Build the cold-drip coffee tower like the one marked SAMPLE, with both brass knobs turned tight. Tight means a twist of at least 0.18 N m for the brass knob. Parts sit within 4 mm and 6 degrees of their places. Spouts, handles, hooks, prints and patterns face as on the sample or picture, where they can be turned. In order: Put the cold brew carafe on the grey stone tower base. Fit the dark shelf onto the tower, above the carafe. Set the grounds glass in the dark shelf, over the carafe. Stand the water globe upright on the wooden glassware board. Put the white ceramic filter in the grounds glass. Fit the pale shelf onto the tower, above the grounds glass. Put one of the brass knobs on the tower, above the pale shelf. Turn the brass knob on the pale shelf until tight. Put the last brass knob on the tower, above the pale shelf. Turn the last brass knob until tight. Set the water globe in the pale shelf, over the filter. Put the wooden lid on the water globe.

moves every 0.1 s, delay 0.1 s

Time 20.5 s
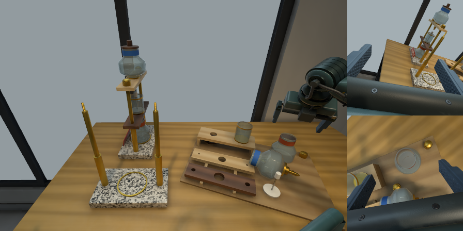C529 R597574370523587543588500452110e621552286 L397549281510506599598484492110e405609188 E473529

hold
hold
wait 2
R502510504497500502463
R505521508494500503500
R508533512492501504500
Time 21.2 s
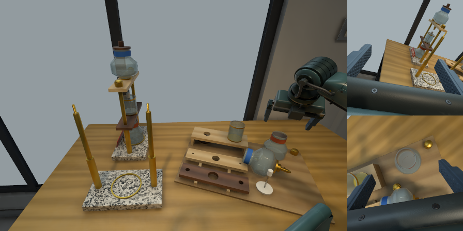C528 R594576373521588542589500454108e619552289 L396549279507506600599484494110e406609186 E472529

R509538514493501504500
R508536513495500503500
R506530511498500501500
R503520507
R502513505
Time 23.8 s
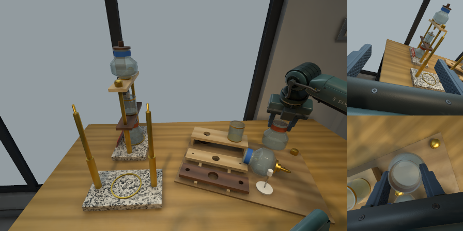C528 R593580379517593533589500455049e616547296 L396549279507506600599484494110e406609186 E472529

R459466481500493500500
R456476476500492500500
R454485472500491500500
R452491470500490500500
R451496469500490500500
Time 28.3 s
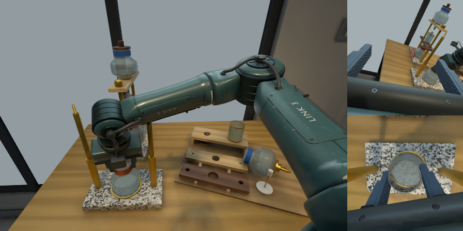C528 R463592340489593536596500528049e541526334 L396549279507506600599484494110e406609186 E472529

hold
hold
R500500500500500500514
hold
hold
hold
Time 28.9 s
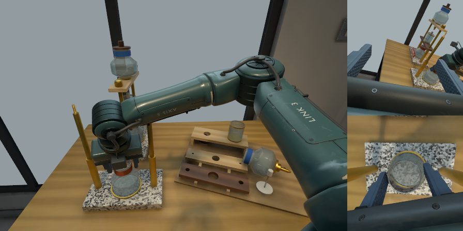C528 R463592340490593536596500528063e541527334 L396549279507506600599484494110e406609186 E472529

hold
hold
R501489498
R503477493
R508470486
R515469480500499500500
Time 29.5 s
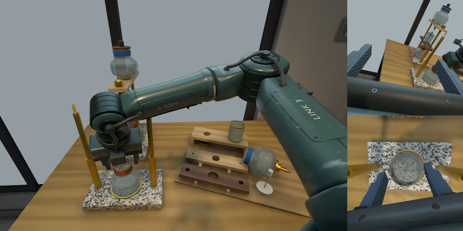C528 R464586339489593536596500528063e542524333 L396549279507506600599484494110e406609186 E472529

R521469477500497500500
R526472476500493500515
R529477479500489499500e533488494
R532483485500486499500
R535490492499484500500
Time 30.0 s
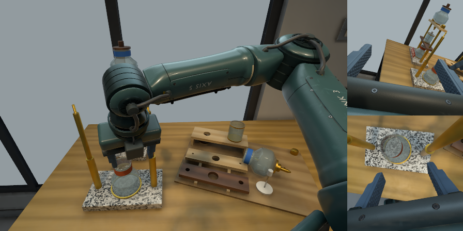C528 R476572327485593535592500539078e554517331 L396549279507506600599484494110e406609186 E472529

R539496499499483500500
R540504505500482500500
R540510510500482499500
R540516514500482499500
R539520517499482499500
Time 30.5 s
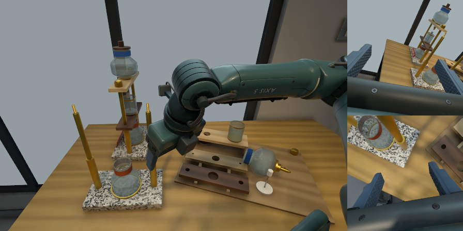C528 R497573329476593528575500566078e582525326 L396549279507506600599484494110e406609186 E472529

R538522518500482500500
R537523519500481500500
R536525520500481500500
R535526521500482499500
R535528521501482499500
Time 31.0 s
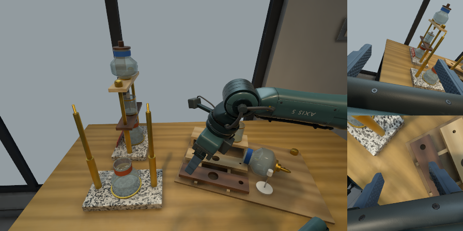C528 R517585339468593518549500587078e605540311 L396549279507506600599484494110e406609186 E472529

R532530520501483500500
R524528517500489500500
R516523513
R508513507
hold
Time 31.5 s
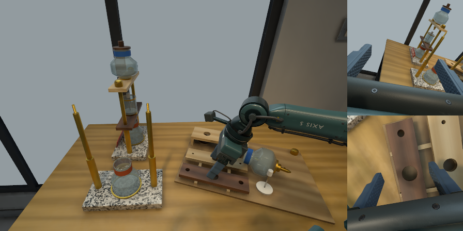C528 R530599348466593511531500595078e613545302 L396549279507506600599484494110e406609186 E472529

hold
hold
R500500500500499500500
R499501501
R497509502501500500500
R494517502
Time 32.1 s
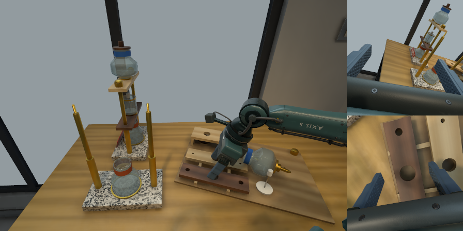C528 R530600348466593511531500595078e613546302 L396549279507506600599484494110e406609186 E472529

R492521502
R492521503
R494517502
R496511501
R498505501
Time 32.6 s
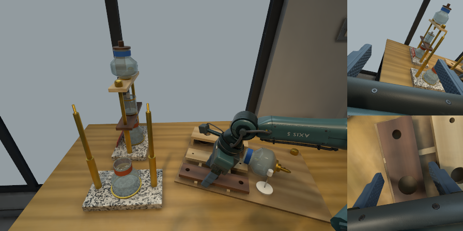C528 R526610349466593512531499595078e610546306 L396549279507506600599484494110e406609186 E472529

hold
hold
R500499500500500500460
R500499500500500500460
R500500500500500500460
R500500500500500500460
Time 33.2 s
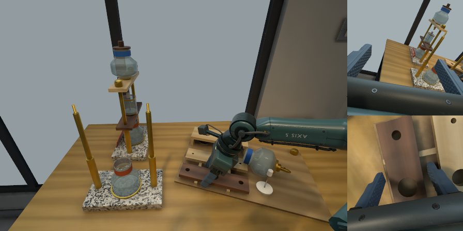C528 R526611350466593512531499595073e609546307 L396549279507506600599484494110e406609186 E472529

R500500500500500500460
R500500500500500500490
R500500500500500500490
R500500500500500500490
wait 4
R497486501
R493471503e497492503 Le500500501
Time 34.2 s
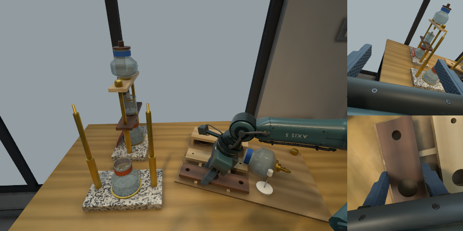C528 R526610349466593512531499595055e609546307 L396549279507506600599484494110e406609186 E472529

R486458505500499500500
R480452507500498500500
R475451507500497500500
R473452508500496500500
R472452509500494500500
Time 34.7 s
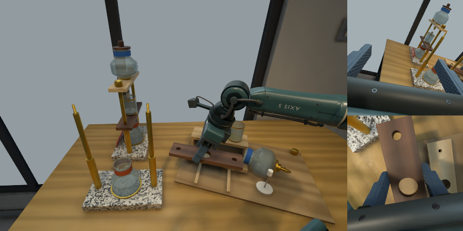C528 R517587352465593511528499596055e604541312 L396549279507506600599484494110e406609186 E472529

R471453509500493500500e473478520
R470453508500493500500e471475518
R469453507501493500500
R469455506500493500500
R467455506500493500500
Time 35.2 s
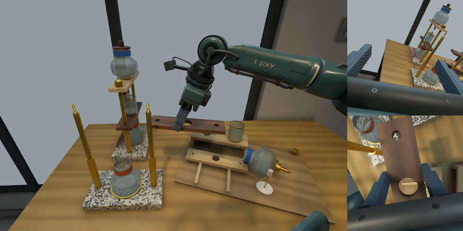C528 R501562356465593507516499599055e589529322 L396549279507506600599484494110e406609186 E472529

R464457504500493500500
R462459501501493501500
R460462496501493501500
R458466491500493500500e457477503
R455473482500493500500e459479500
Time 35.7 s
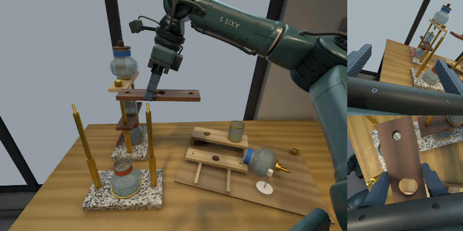C528 R481541356464593502503499600055e568518328 L396549279507506600599484494110e406609186 E472529

R455482475500494500500e463484498
R460493470e470490498
R466502469e478493498
R474508473500499501500
R482509481
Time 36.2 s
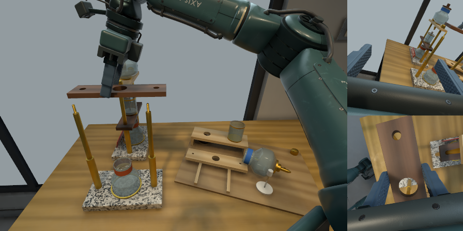C528 R461536342464593499496499600055e550510328 L396549279507506600599484494110e406609186 E472529

R491507490
hold
R500500500
hold
hold
